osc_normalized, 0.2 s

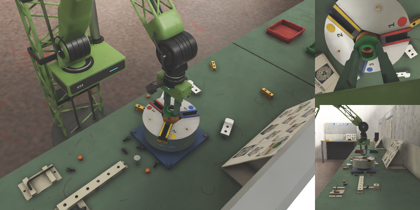R 749 -1 146, 1 0 -100, -100 0 -1, 35. Base. Camera 1188 -485 838, -50 48 -72, 67 74 2

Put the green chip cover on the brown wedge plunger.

[0.002, -0.006, -0.026, 0.000, 0.000, 0.000, 0.99, 0.000, 0.000, 0.000]
